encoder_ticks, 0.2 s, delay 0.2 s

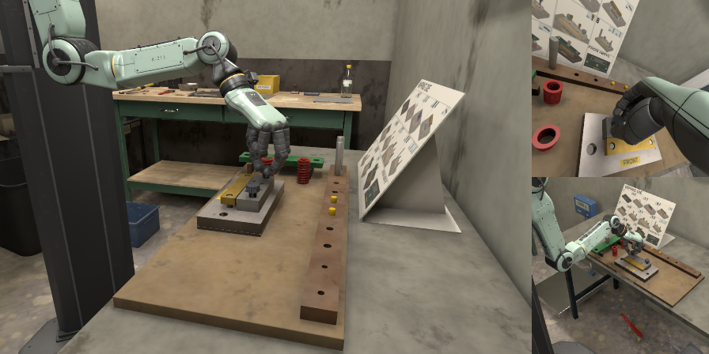R joints -56 4 97 -20 -69 34, 410 405 97, 0 1 -100, 91 41 0, 17, tips 20 37 149, 31 73 149, 8 73 149, -13 52 68. Torso joints 839. Base. Camera 1065 107 321, -86 39 -33, 41 91 2
1411,2089,3154,1823,1260,2435,17,20,37,149,31,73,149,8,73,149,-13,52,68,839,0,0,2048

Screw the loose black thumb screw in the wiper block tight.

1335,2165,3060,1654,1071,2832,2,21,48,146,30,67,148,8,69,148,-13,51,68,839,0,0,2048
